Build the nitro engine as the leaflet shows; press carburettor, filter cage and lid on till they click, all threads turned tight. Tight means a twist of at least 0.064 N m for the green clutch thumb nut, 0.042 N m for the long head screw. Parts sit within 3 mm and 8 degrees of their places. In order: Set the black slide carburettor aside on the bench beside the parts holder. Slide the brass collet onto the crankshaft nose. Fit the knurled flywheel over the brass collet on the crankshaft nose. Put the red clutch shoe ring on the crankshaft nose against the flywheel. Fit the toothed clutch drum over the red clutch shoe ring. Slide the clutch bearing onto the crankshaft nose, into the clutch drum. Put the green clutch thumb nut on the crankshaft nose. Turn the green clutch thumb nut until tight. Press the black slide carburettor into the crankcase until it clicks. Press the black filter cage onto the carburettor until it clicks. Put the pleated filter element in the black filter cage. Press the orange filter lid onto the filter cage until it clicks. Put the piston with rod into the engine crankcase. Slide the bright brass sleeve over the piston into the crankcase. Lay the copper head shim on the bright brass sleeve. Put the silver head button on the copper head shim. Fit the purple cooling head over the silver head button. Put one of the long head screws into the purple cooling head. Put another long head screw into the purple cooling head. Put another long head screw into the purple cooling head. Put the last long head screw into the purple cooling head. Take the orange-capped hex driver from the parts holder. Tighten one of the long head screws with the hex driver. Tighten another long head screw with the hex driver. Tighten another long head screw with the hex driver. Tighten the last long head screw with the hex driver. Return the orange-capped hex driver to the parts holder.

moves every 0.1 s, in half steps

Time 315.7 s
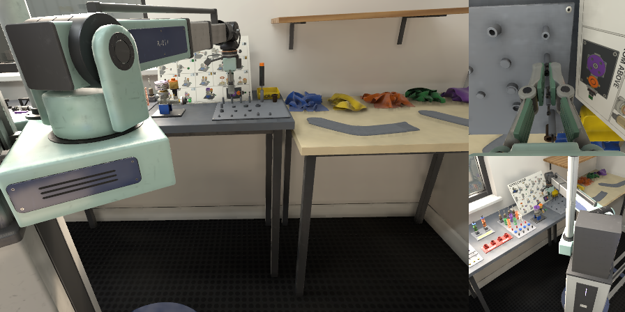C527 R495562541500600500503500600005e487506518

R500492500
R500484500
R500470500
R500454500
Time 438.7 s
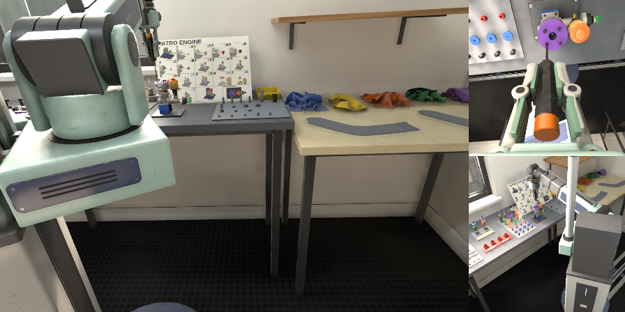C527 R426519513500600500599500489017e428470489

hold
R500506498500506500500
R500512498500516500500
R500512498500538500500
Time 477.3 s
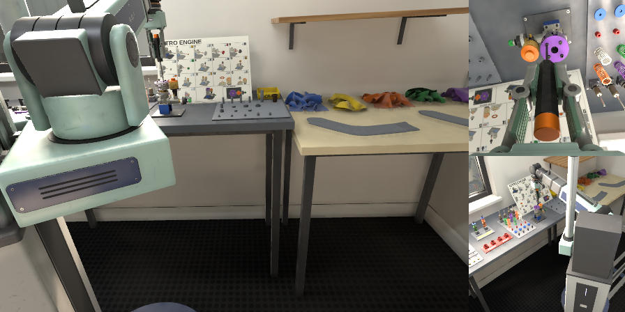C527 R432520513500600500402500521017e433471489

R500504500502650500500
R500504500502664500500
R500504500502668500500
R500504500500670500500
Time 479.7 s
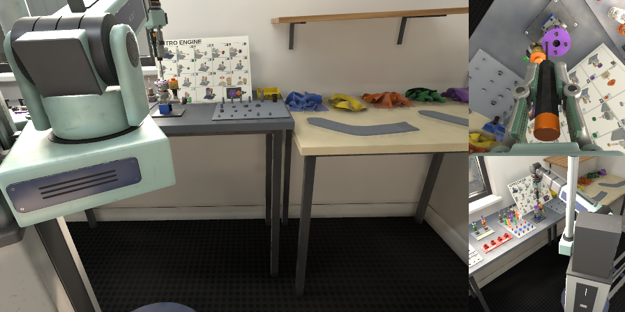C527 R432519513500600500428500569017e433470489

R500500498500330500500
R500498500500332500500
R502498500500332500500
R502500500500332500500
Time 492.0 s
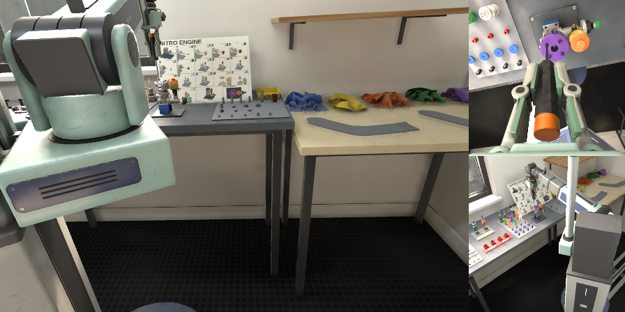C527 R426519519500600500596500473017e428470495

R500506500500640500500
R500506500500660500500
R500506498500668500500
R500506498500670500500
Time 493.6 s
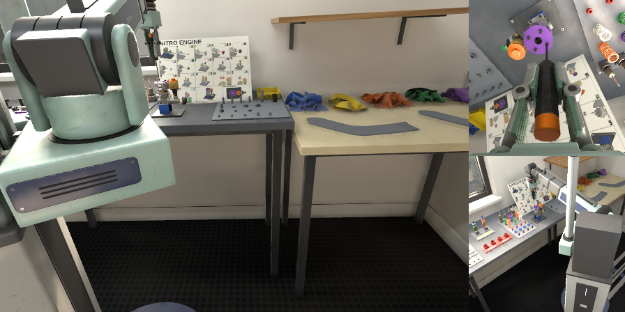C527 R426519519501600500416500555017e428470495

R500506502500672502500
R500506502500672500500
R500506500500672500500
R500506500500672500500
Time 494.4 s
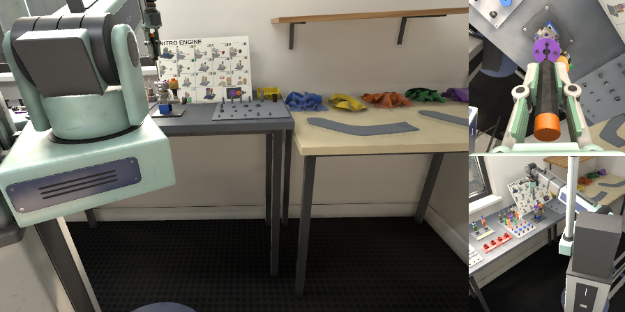C527 R426519519500600500572500570017e428470495

R500500502500598500500
R500494502500536500500
R500494500500460500500
R498494498500400500500
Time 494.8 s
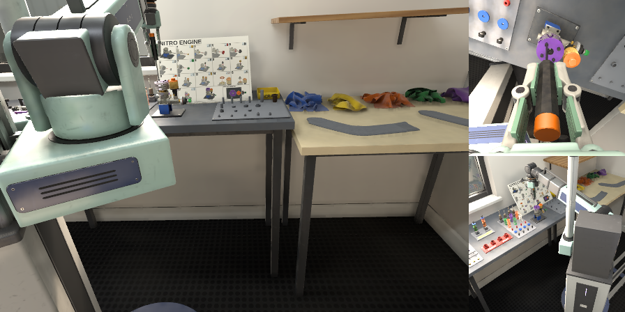C527 R427519519500600500591500542017e428469495

R500496500500360500500
R500498500500342500500
R500498500500336500500
R500500500500334500500
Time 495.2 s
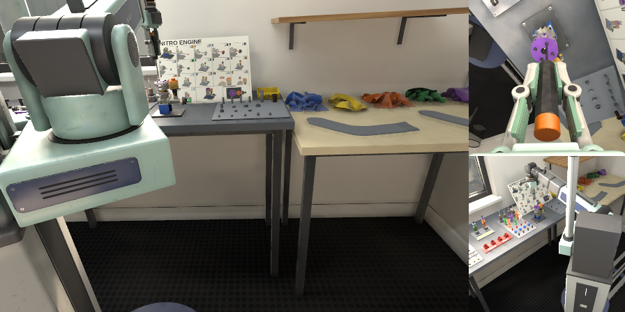C527 R426518519500600500537500593017e428469495

R500500500500332500500
R500500500500332500500
R500500500500330500500
R500500500500332500500
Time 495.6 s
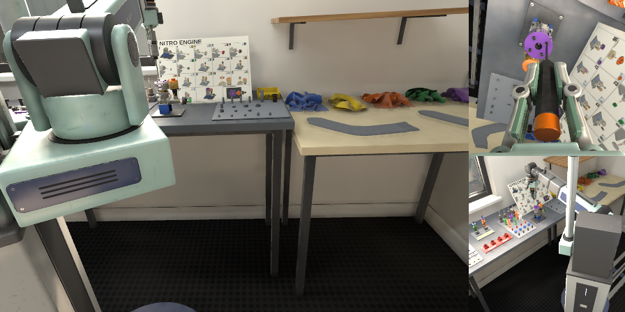C527 R426518519500600500461500592017e428469495

R500500500500332500500
R500500500500332500500
R500500500500330500500
R500500500500330500500
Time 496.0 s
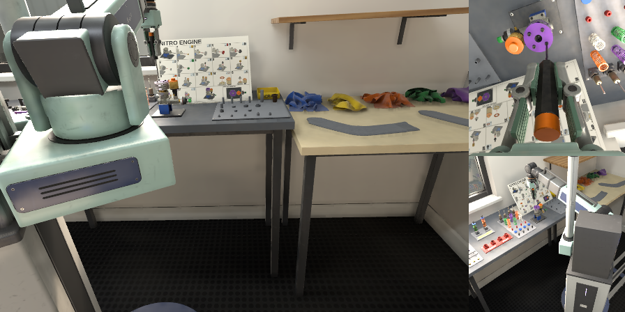C527 R426518519500600500402500517017e428469495

R500500500500332500500
R500500500500332498500
R500500500500332498500
R500500500500330498500
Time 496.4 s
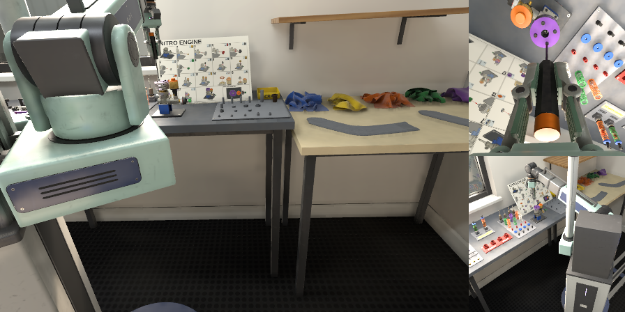C527 R426518519500600500425500434017e428469495

R500500500500330500500
R502500500500332500500
R500500500500332500500
R500500500500332500500
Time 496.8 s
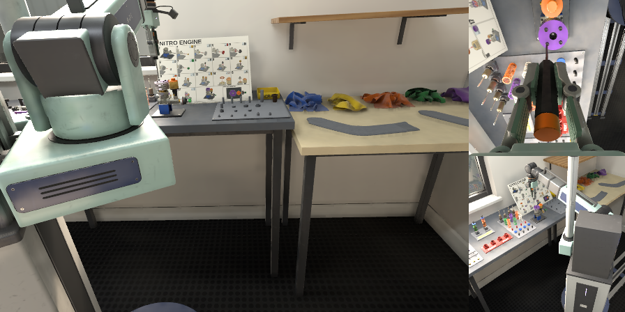C527 R427519519500600500504500400017e428469495

R500500500500332500500
R500500500500332500500
R500500500500332500500
R500498500500338500500
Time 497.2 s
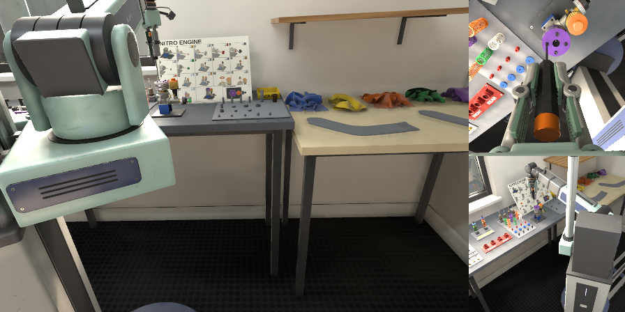C527 R427519519500600500580500440017e428469495

R500498500500380500500
R500498500500428500500
R500500500
hold
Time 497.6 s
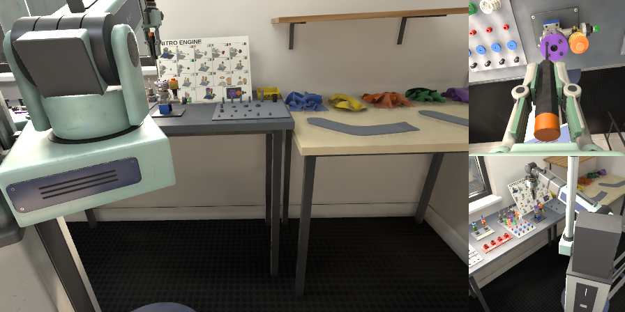C527 R427518519500600500599500487017e428469495

hold
hold
R500506500500506500500
R500512500500518500500
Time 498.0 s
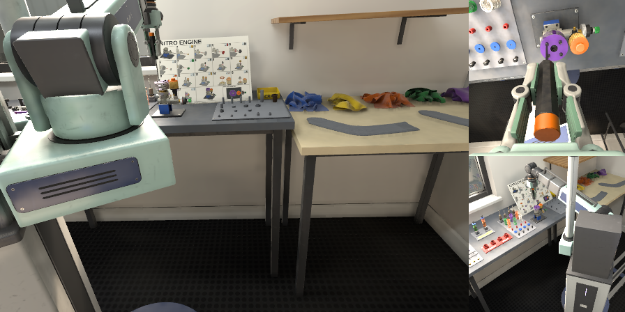C527 R427519519500600500599500487017e428469495

R500512500500560500500
R500508500500606500500
R500506500500642500500
R500506500500660500500
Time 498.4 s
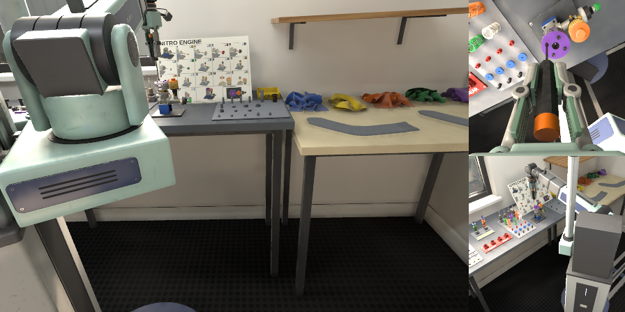C527 R427519519500600500580500440017e428470495

R500506500500668500500
R500506500500670500500
R500506500500672500500
R498506500500672500500
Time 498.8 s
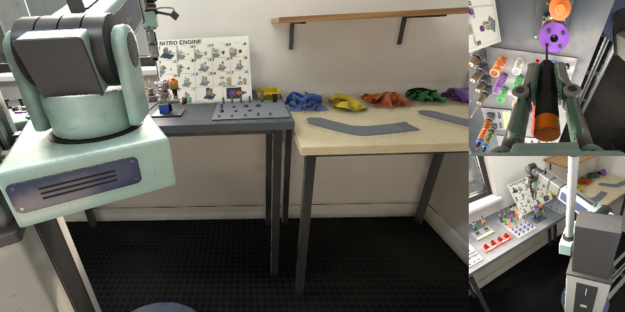C527 R427519519500600500515500401017e428470495

R498506502500672500500
R498506502500672500500
R498506502500670500500
R500506502500670500500
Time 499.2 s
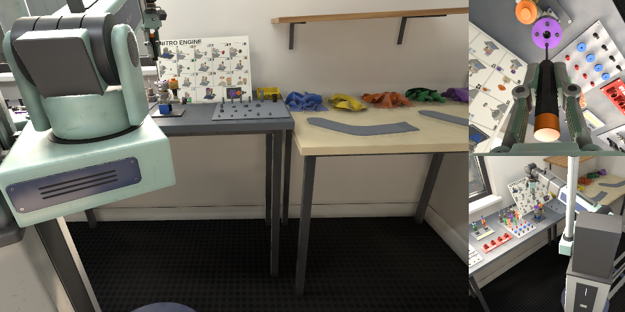C527 R426520519500600500424500435017e428470495

R500506502500672500500
R500506502502672500500
R500506502502672500500
R500506500502672500500
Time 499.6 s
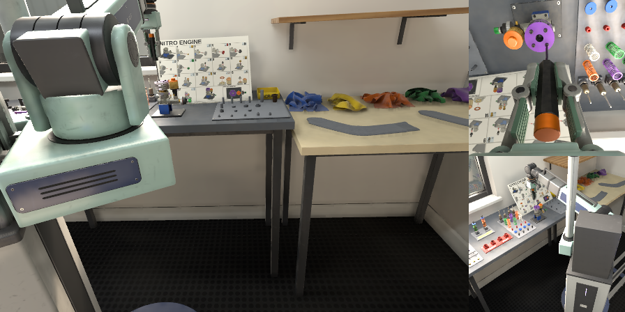C527 R426520519500600500402500519017e428470495

R500506500502672500500
R500506500502672500500
R500506502500672500500
R500506502500672500500
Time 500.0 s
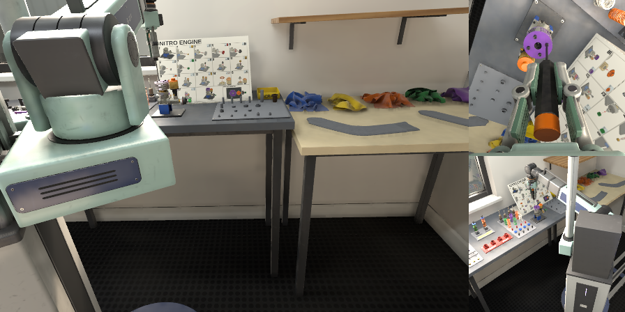C527 R426520519500600500454500589017e428470495

R500506502500672500500
R500506500502670500500
R500506500502670500500
R500506500502670500500
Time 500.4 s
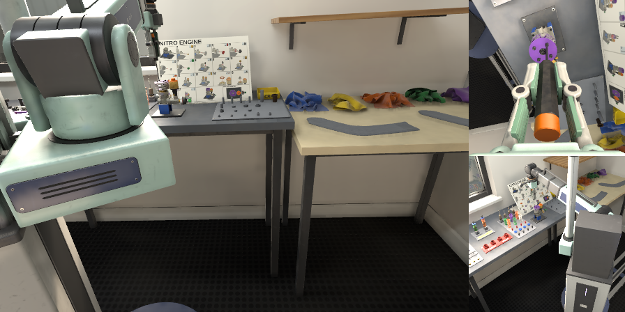C527 R426520519500600500540500592017e428470495

R500506500500672500500
R500504502500662500500
R500500500
R500494500500550500500
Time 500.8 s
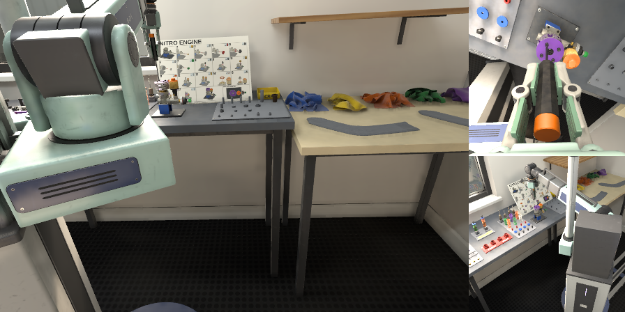C527 R426520519500600500592500539017e428470495

R500492500500496500500
R500492500500466500500
R500496500500452500500
R500500500500446500500
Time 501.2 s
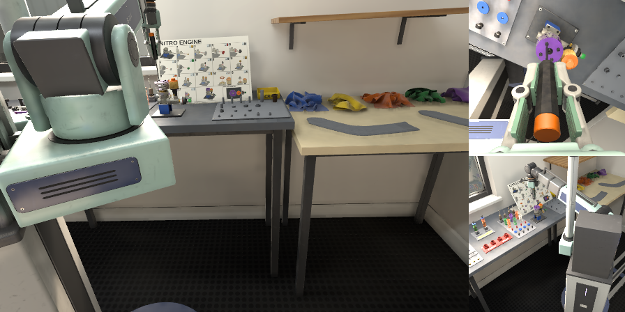C527 R426519519500600500587500549017e428469495

R500500500500444500500
R500500500500438500500
R500500500500412500500
R500500500500380500500
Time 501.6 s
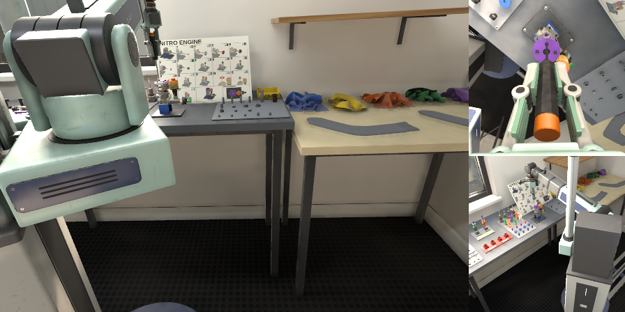C527 R426519519500600500561500579017e428469495

R500500500500354500500
R500500500500340500500
R500500500500334500500
R500500500500332500500
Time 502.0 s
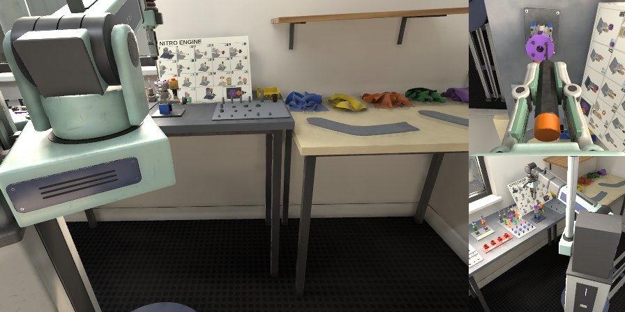C527 R426519519500600500482500598017e428469495

R500500500498332500500
R500500500498332500500
R500500500498332500500
R500500500500332500500
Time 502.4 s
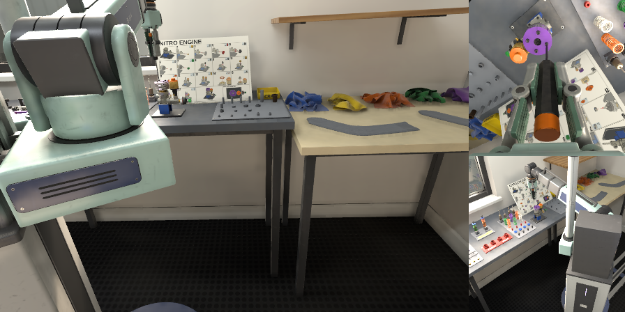C527 R426519519500600500413500549017e428469495

R500498498500330500500
R500498498500330500500
R500500500500330500500
R500500500500332500500
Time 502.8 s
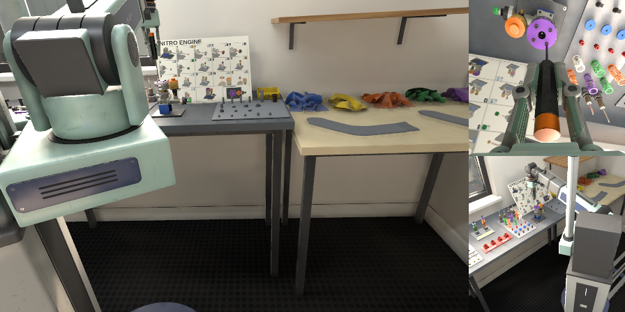C527 R426519519500600500404500473017e428469495

R500500500500332500500
R502500500500332500500
R502500500500332500500
R502500502500332500500
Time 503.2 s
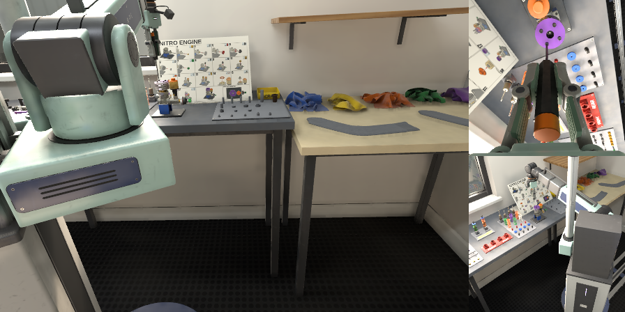C527 R427519519500600500471500404017e428469495

R500500502500332500500
R500500502500330500500
R500500500500330500500
R500500500500330500500
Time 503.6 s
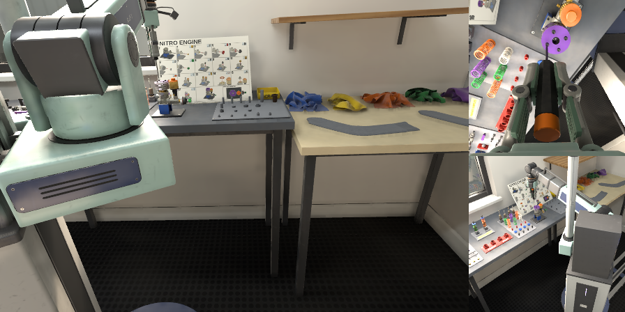C527 R427519519500600500556500417017e428469495

R500500500500332500500
R500500500500340500500
R500500500500382500500
R500498500500428500500
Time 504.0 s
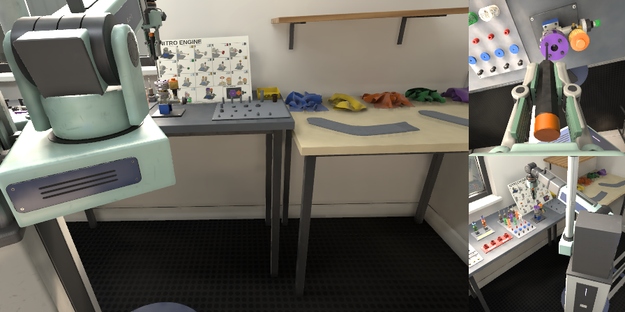C527 R427519519500600500598500480017e428469495

hold
hold
R500500500
hold
R500502500500502500500
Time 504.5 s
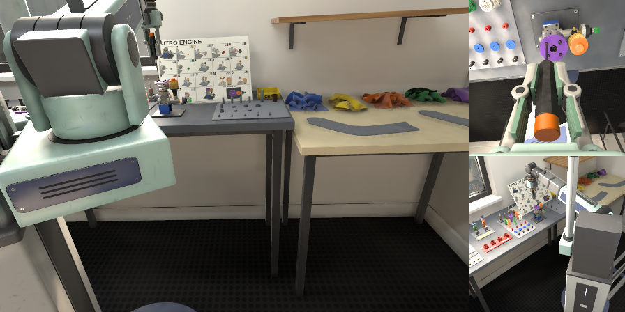C527 R427519519500600500599500489017e428469495

R500506500500506500500
R498512500500520500500
R498510500500560500500
R500508500500606500500
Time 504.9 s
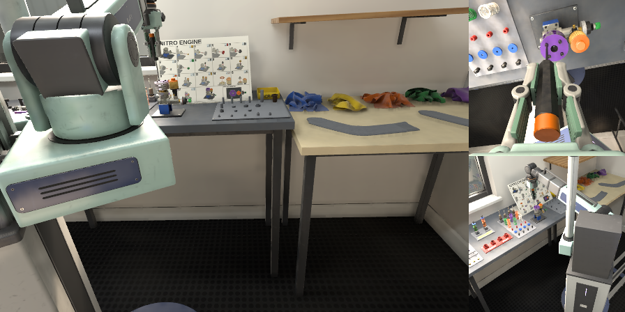C527 R427519519500600500596500473017e428470495

R500508500500642500500
R500508500500660500500
R500508500500668500500
R498508500500670500500
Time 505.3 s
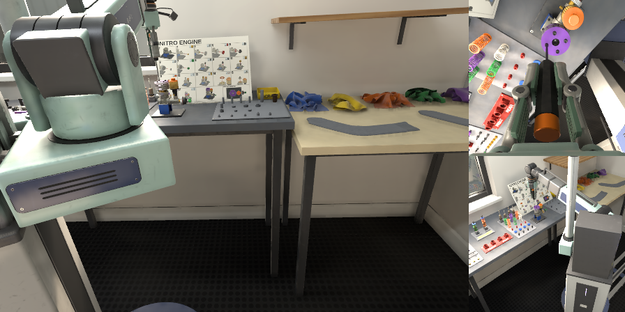C527 R427519519500600500556500417017e428470495

R498508500500670500500
R498508500500670500500
R498508500500672500500
R500506502502672500500
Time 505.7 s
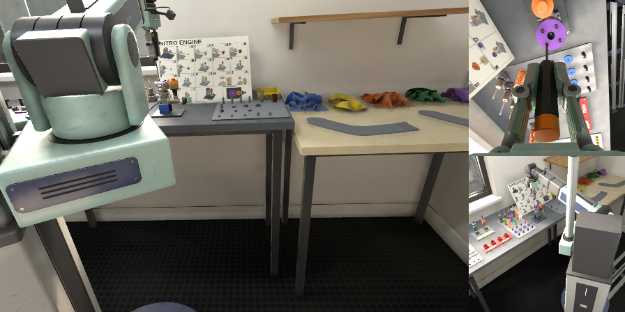C527 R426520519501600500460500408017e428470495

R500506502502672500500
R500508500500672502500
R500508502500672502500
R500506502500672502500
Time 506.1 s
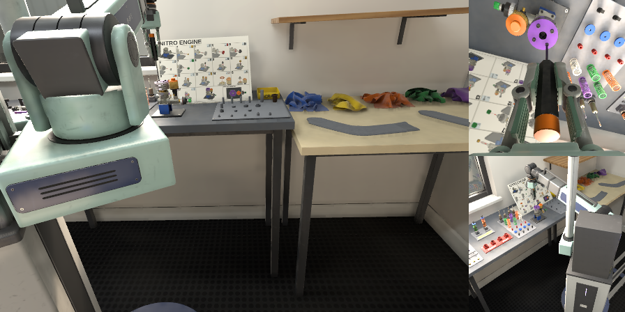C527 R427520519500600500403500475017e428470495

R500506502500672500500
R498508500500672500500
R500506500502672500500
R500506500502670500500
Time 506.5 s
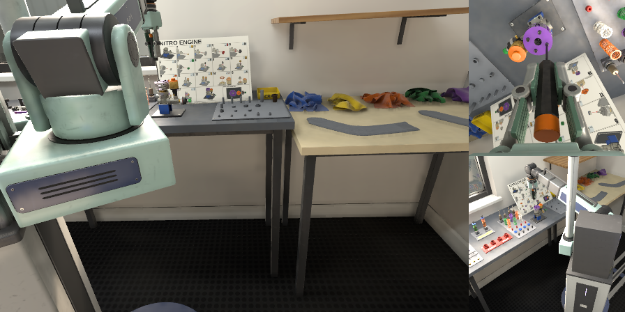C527 R426520519500600500420500560017e428470495

R500506500500670500500
R500508502500672500500
R500506502500672500500
R500506500500672500500
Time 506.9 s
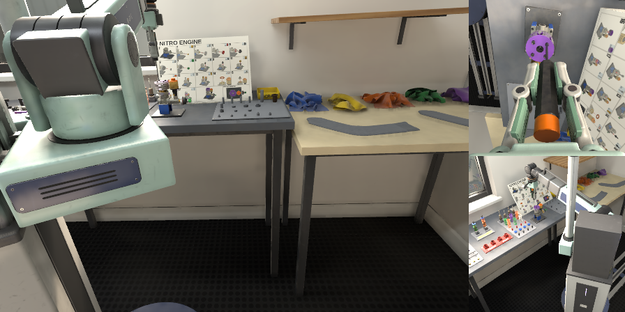C527 R426520519500600500497500600017e428470495

R500506500500672500500
R500508500502672500500
R500506500502672500500
R500506500500660500500
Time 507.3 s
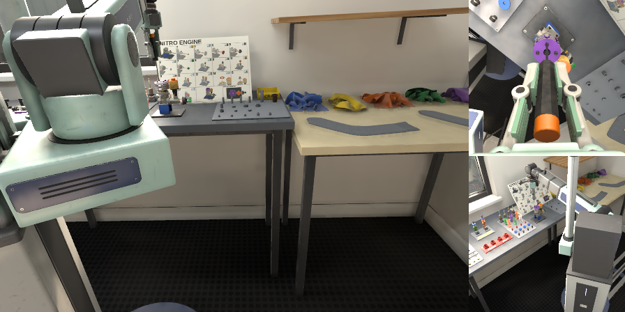C527 R426520519500600500576500565017e428470495

R500500502
R500496502500544500500
R500494502500464500500
R498494500500400500500
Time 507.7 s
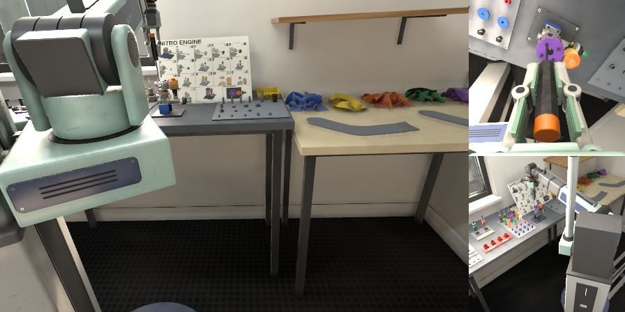C527 R426519519500600500588500547017e428470495

R500496500500360500500
R500498500500342500500
R500500500500336500500
R500500500500334500500
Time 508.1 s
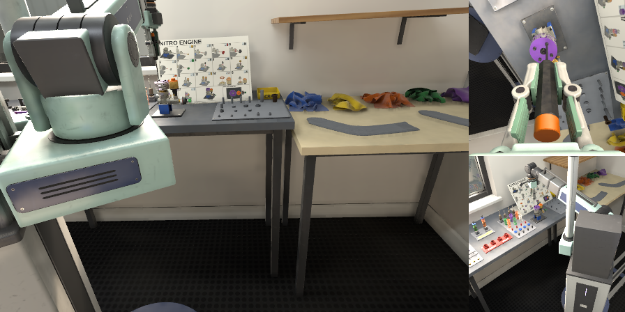C527 R426519519500600500526500596017e428469495

R500500500500332500500
R500500500500332500500
R500500500500332500500
R500500500500332500500
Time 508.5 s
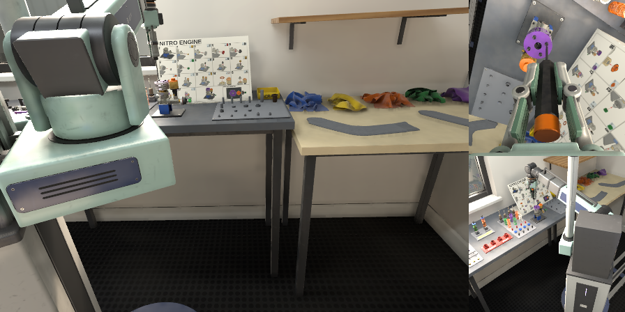C527 R426519519500600500442500582017e428469495

R500500500500332500500
R500500500500330500500
R500500500500330500500
R500500500500330500500
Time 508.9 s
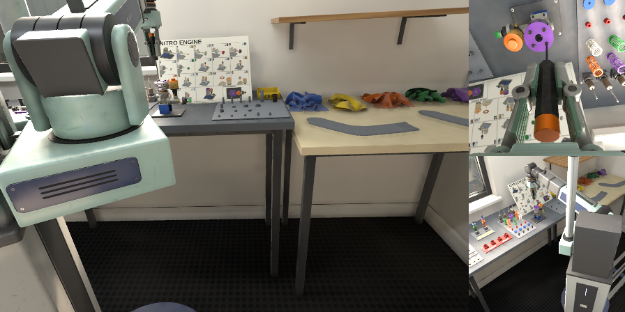C527 R426519519500600500400500506017e428469495

R500500500500332500500
R500500500500332500500
R500500500500332500500
R500500500500332500500
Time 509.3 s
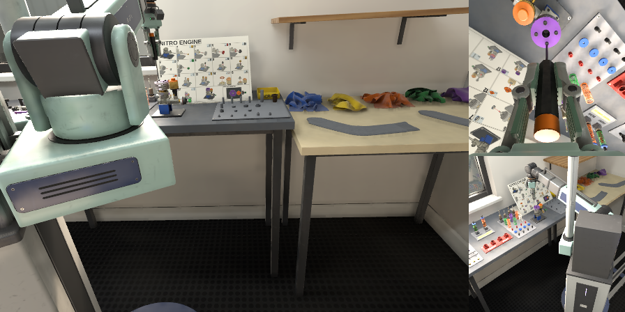C527 R426519519500600500432500426017e428469495

R500500500500332500500
R500500500500332500500
R500500500500330500500
R500498500500330500500
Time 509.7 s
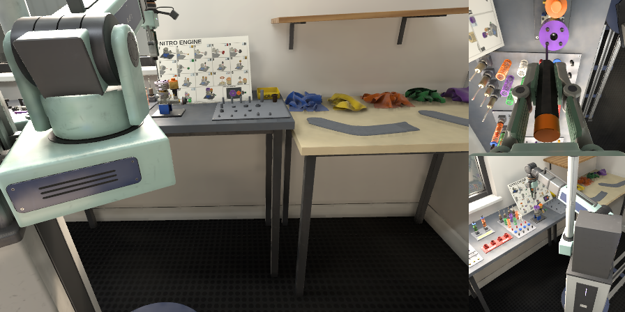C527 R426519519500600500515500401017e428469495

R500498500500330500500
R500498500500332500500
R500500500500332500500
R500500500500340500500
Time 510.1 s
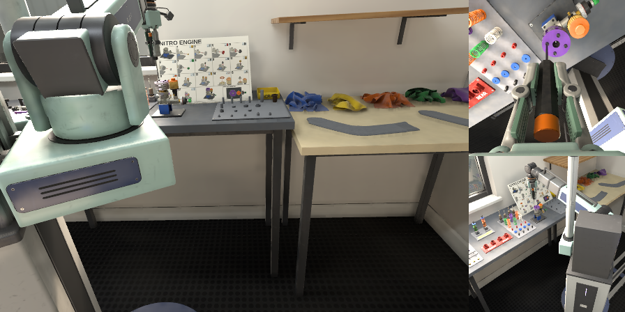C527 R426519519500600500586500449017e428469495

R500500500500380500500
hold
hold
hold
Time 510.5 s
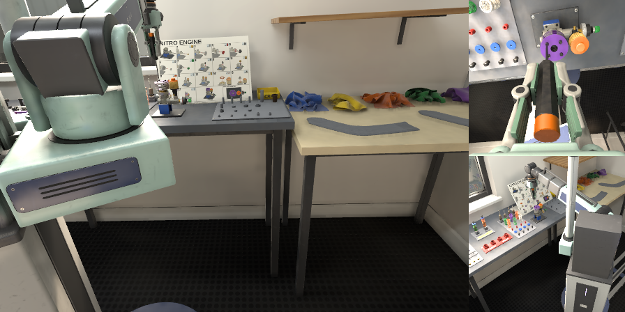C527 R426519519500600500599500487017e428469495

R500500500500496500500
hold
hold
hold
R500506500500506500500
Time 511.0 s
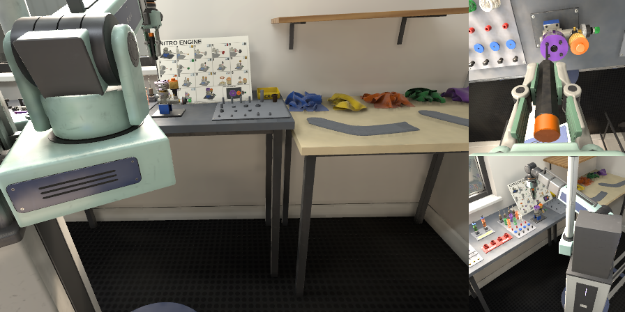C527 R426519519500600500599500489017e428469495

R500512498500518500500
R500512498500560500500
R500508498502606500500
R500508500500642500500
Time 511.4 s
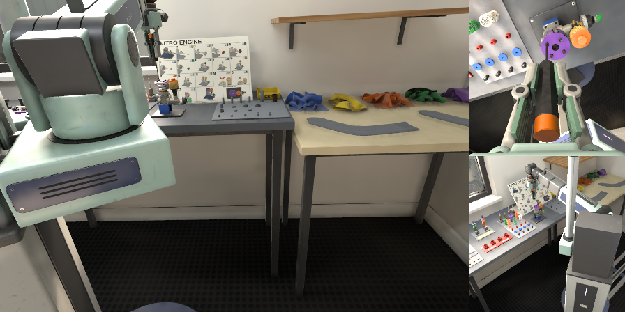C527 R426520519500600500590500457017e428470495

R500508500500660500500
R500508500500668500500
R500508500500666500500
R500508500500638500500
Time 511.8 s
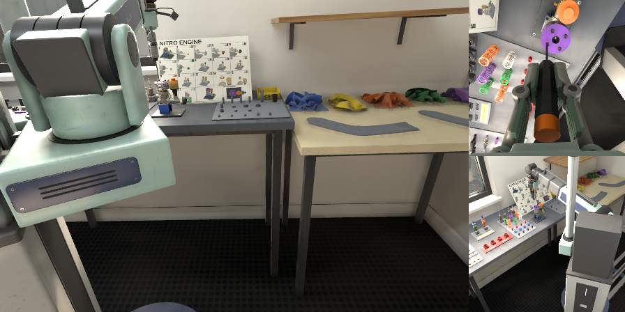C527 R426520519500600501527501404017e428470495

R500508500498606500500
R500508500498578500500
R500508500498566500500
R500508500498560500500
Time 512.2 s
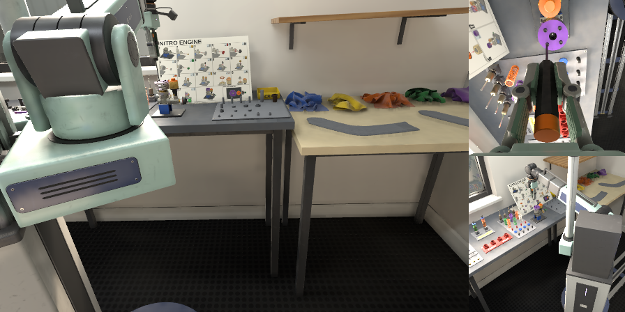C527 R426520519500600501483501401017e428470495

R500508500500564500500
R500508500500590500500
R500508500500622500500
R500508500500650502500
